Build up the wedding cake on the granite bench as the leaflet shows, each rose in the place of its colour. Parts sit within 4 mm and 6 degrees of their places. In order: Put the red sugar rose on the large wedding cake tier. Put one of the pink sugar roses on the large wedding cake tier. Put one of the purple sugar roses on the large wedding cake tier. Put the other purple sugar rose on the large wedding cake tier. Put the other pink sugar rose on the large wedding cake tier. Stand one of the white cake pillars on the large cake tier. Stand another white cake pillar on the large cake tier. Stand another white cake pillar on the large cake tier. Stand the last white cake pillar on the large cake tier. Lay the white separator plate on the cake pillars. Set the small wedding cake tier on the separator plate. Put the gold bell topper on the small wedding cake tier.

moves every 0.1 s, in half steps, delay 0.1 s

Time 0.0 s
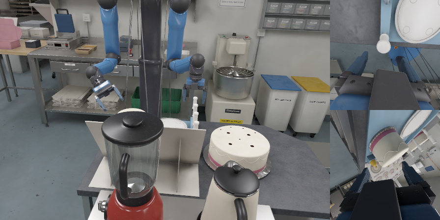C526 R438640546558552437581457539094e418609662 L545643569500600500403500523094e517609640

hold
R494498501497498506500 L499494494496500499500
R485496504494494513496 L500484486490500499500
R469494506490486529500 L498468469484500496500
R450490509484476544496 L497452451478500497500
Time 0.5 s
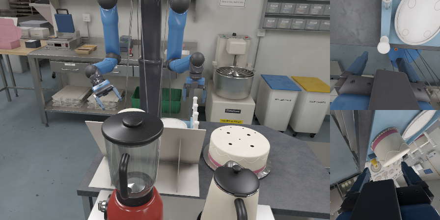C526 R435639547556554437583464543090e418609662 L544641567501600495403502523094e517609641

R438486511480468556500 L495438437474500496500
R432486512479462562496 L492430430474500496500
R429486514481458564500 L483434425474500498500
R431488514485458562497 L469442421474498498494
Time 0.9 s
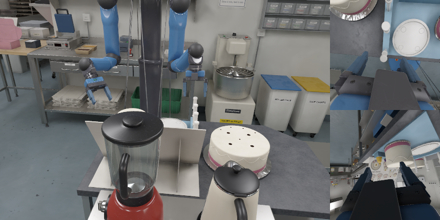C526 R421636549545567441574508566082e419610660 L543627553504597476403509521094e520610634

R431488514487456561500 L453456422482498499500
R431486514487452561496 L440474427493498503488
R429484514491450561500 L429492433501498504500
R430484512493450560496 L422504440503498505495
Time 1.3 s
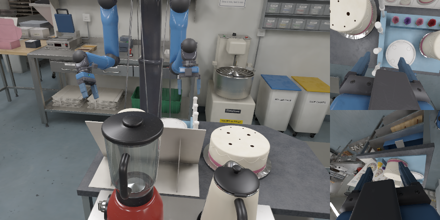C526 R406633553531579447534543583075e418610656 L531619536504594466402511519082e522610622

R429484514496448558500 L419512444506496503500
R429484516500446557497 L419516448506496503494
R429484516502444555500 L416518450503498505500
R429484514504444553496 L416518450503498505494
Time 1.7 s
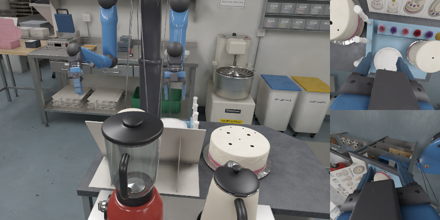C526 R390630556514588454478548585068e415610650 L513622523503595470402508516071e520608609

R429484514509444552500 L418520450503498505500
R427482514511442552497 L421524448503498505493
R431482514513444548500 L420530450505496505500
R435484515514446544500 L422536450505496505494
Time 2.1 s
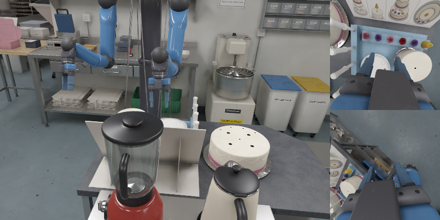C526 R374626559497592462428524565061e411609644 L494627512501596473401505515058e514604598

R448488511513458534500 L428546455505496505500
R467492507511472524500 L433558460505496505495
R483494504504484513500 L450568469504498503500
L469572479504498503500
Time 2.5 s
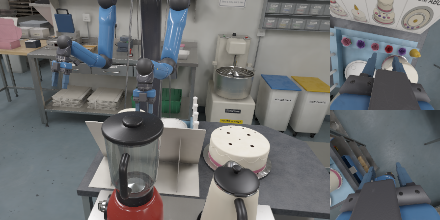C526 R364624561486593467410501543061e409609640 L478638502499598478401502511047e507599589

L483562490
L494542497
L502522500500500502500
L502510500
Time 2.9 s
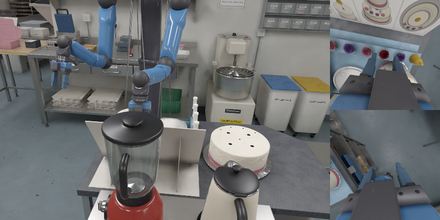C526 R364623561485593467409500542061e409609640 L475650500498598479401501511047e505597586

hold
hold
L502502502
L502510502
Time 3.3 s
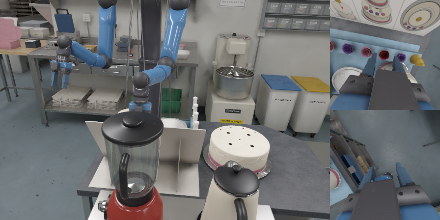C526 R364623562485593467409500542061e409609640 L475650500498598479401500511047e505597586

L502520502
L502534500
L502542500
L500536500
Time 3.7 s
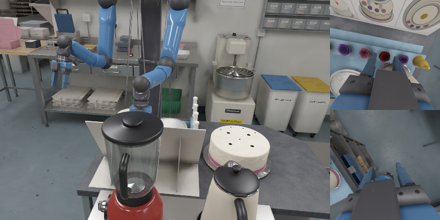C526 R364623562485593467409500542061e409609640 L475656500498598480401500511047e505598586

L500526502500498500473
L500514500
L500506500
hold
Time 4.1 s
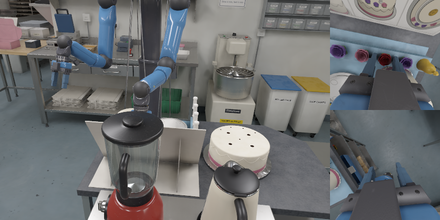C526 R364623561485593467409500542061e409609640 L475661500498598480400500510047e505598586

hold
hold
hold
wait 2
L500486500
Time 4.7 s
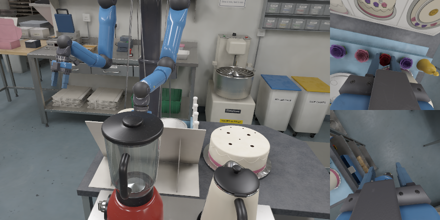C526 R364623562485593467409500542061e409609640 L475662500498598479400500510031e505598586

L500472500
L502460502
L504450501
L515436492500502500500
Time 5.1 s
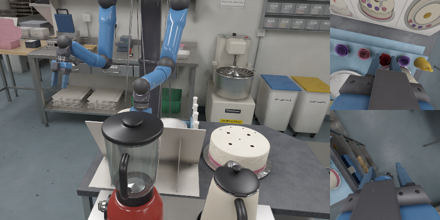C526 R364623561485593467409500542061e409609640 L475656500498598479400500510031e505598587

L531428482
L553434469500502500500
L571448458
L582464451502502500500
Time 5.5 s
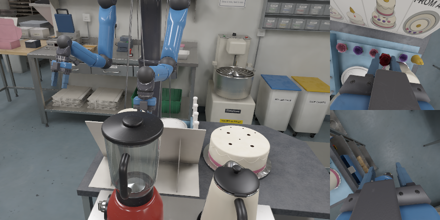C526 R363623562485593467409501542061e409609640 L482641496497598479401500511031e507597584

L586474450502504500500
L588482450
L590488450498502500500
L590492452
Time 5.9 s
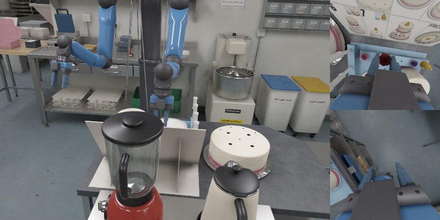C526 R364623561485593467409500542061e409609640 L501635485497598480401499513031e514591574

L593494455
L596494463500502498500
L599494474
L601494484498502500500
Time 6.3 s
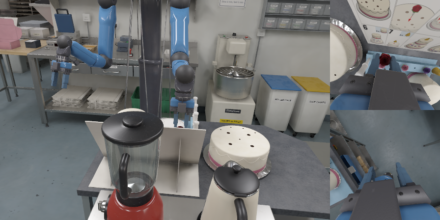C526 R364623562485593467409501542061e409609640 L522634475497598480401500515031e523585566

L602494496
L602494507500502500500
L603494513
L601496515500502500500
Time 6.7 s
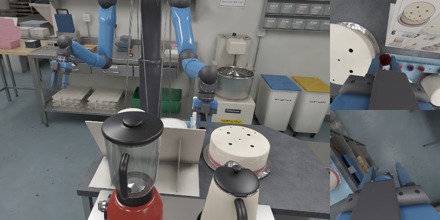C526 R364623561485593467409500542061e409609640 L545633473496598480401500516031e533582564

L601496517
L603498517500502498500
L601498517500504498500
L593500515
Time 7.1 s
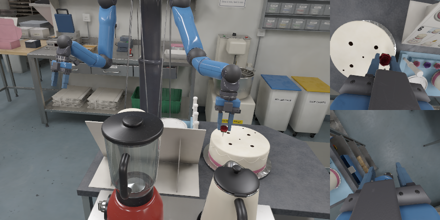C526 R364623562485593467409501542061e409609640 L568633477496598480402500518031e544579564

L583506514
L551512509
L520516505
L504514501
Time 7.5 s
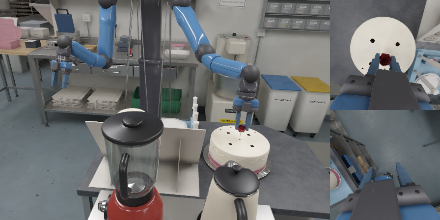C526 R364623562485593467409500542061e409609640 L585634480496598480402500519031e553574563

hold
hold
hold
hold
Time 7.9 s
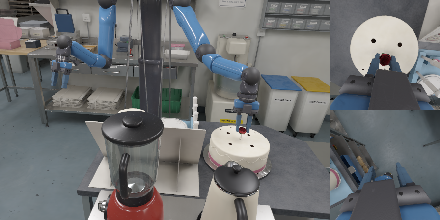C526 R364624561485593467409500542061e409609640 L586636480496598480402500519031e553574563

L499504504
L497510506
L497516506
L500518502
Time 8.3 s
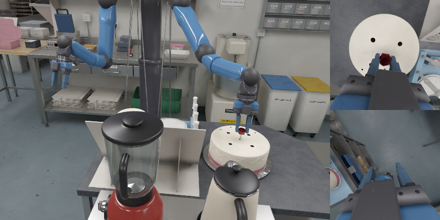C526 R364623562485593467409500542061e409609640 L585637480496598480402500519031e553574564

L500520500
L500522500
L500524502
L500520500500500502515
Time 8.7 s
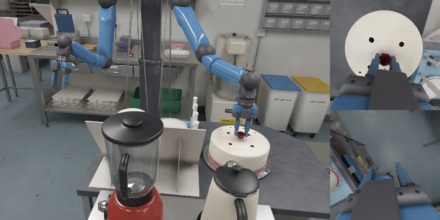C526 R364623562485593467409500542061e409609640 L585643481496598480402500519031e553574564

L500510500
L500504500
hold
hold
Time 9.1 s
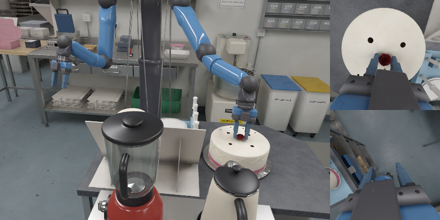C526 R364623562485593467409500542061e409609640 L585645481495598480402499519043e554573563

hold
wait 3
L500486500
L500470500
L498446502498498500500
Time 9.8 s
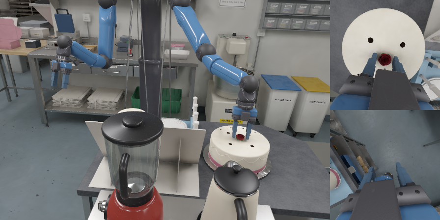C526 R364623561485593467409500542061e409609640 L585644480495598480402499519046e554573563

L491428505496496499500
L466428509496494499500
L437442513496492499500
L417466518496492499500
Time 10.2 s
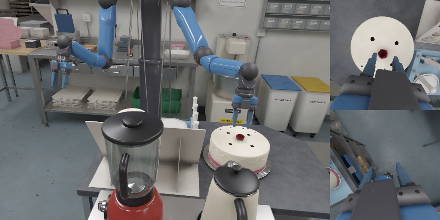C526 R364623561485593467409500542061e409609640 L582630481497597477401500516046e550579567

L404486522496492501500
L400494522496492501500
L400496522496492499500
L402498524496494501500
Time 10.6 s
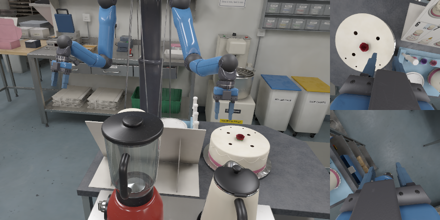C526 R364624562485593467409500542061e409609640 L562624486498596473400501510046e539590574

L402496524496494501500
L402494522496492501500
L402498522496492501500
L410516519496494501500
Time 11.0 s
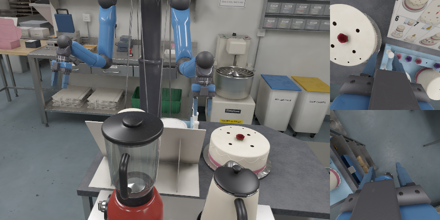C526 R364623562485593467409500542061e409609640 L540623491500595470400501504046e529597582

L423536517496494501500
L448564511496492501500
L471588506494492501500
L488592502494492501500
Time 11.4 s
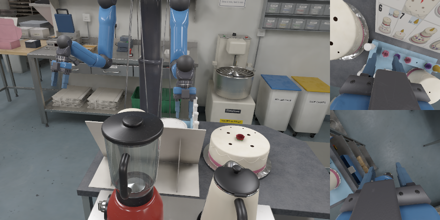C526 R363624562485593467409500542061e409609640 L523631495501594466400501498046e522601590

L496582501494494501500
L500558500496496501500
L500534500
L500514500
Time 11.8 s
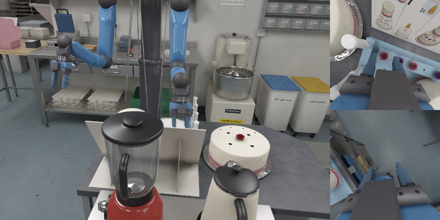C526 R364623562485593467409500542061e409609640 L521649495502593463400500493046e521604596

L500506500
hold
hold
hold
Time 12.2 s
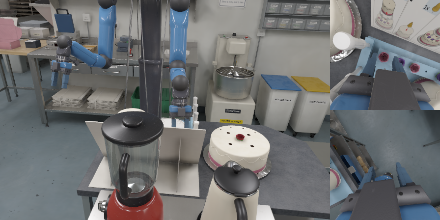C526 R364623562485593467409500542061e409609640 L521651495502593463400500493046e521604596

L502508500
L502520502
L502532502
L500538500
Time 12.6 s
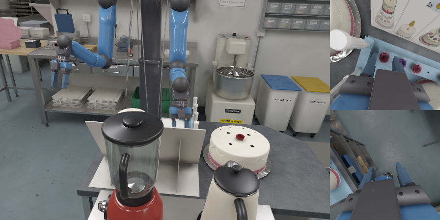C526 R364623562485593467409500542061e409609640 L521654495502593463400500493046e521604596

L500532500
L500522500498500500474
L500512502
L500504502500500500500
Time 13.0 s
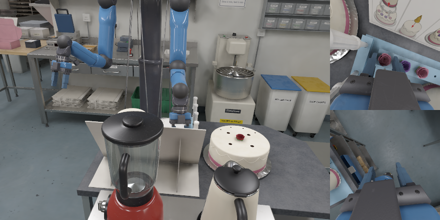C526 R364623561485593467409500542061e409609640 L522661495502593462400500493046e521604597

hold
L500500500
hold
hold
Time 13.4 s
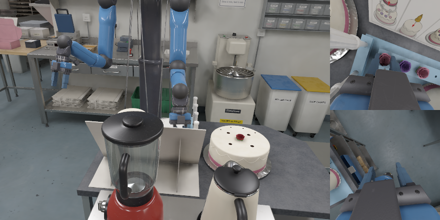C526 R364623562485593467409500542061e409609640 L521661495502593462400500493031e521604597

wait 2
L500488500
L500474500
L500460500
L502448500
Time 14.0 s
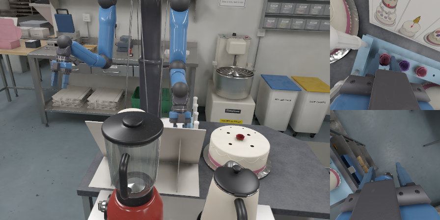C526 R364623561485593467409500542061e409609640 L521658495502593462400500493031e521604597

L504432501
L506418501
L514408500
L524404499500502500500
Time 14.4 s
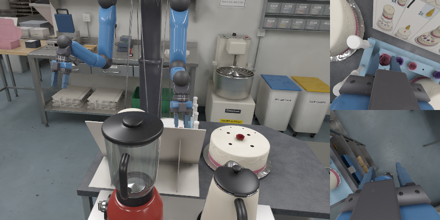C526 R364623562485593467409500542061e409609640 L522644495502593462400500493031e521604596

L540408500
L557420498
L577440499502502500500
L591462499
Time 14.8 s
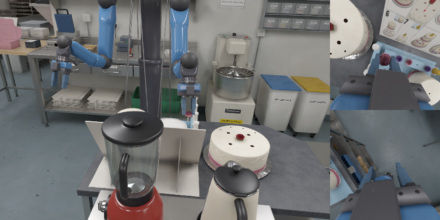C526 R364624562485593467409501542061e409609640 L531624495502592462400500494030e524601590

L601484498
L603502499
L601510500
L601510500498502498500
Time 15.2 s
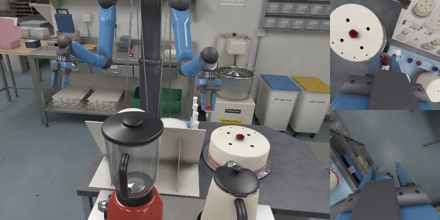C526 R364623562485593467409500542061e409609640 L552619495501593463400499495030e533599586

L601510500
L603510501500500500500
L603512501
L601512500
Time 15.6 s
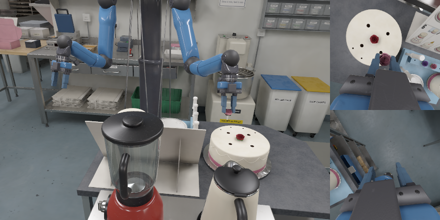C526 R364623562485593467409501542061e409609640 L575622495501593463400499496030e543595584

L599516500500502498500
L597522500
L585534500
L566542502498500500500
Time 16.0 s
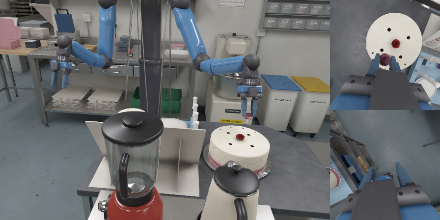C526 R364623562485593467409500542061e409609640 L598626494501593463400500497030e554589581

L536538501
L510528499
L500516500
hold
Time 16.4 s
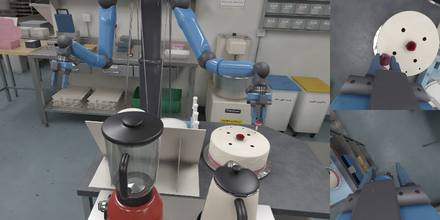C526 R364623562485593467409500542061e409609640 L608634494500593462400499498030e559586580

L498500500
hold
hold
L498506500
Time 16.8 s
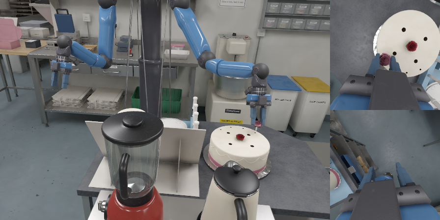C526 R364623562485593467409500542061e409609640 L607635494501593462400500497030e559586580

L496512499
L498516502
L500516502
L500520500
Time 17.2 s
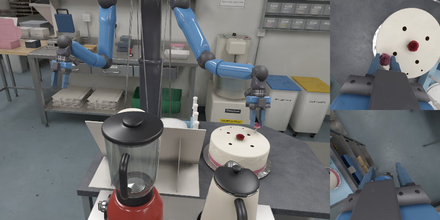C526 R364623562485593467409500542061e409609640 L607638494501593462400500497030e558587580

L500524500
L500522500
L500518500500500500516
L500510500
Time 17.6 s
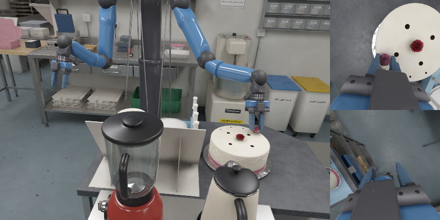C526 R364623562485593467409500542061e409609640 L607643494501593462400500497030e558587580

L500504500
hold
hold
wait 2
L500488502
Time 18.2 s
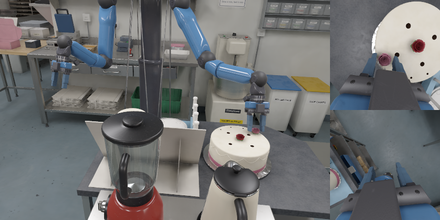C526 R364623562485593467409500542061e409609640 L607644494501593462400500497046e558586580

L500472502
L500450500
L500436500
L500444500
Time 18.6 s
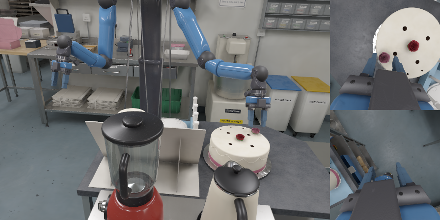C526 R364623562485593467409500542061e409609640 L607636494501593462400500497046e558587580

L500464500
L500482500
hold
hold
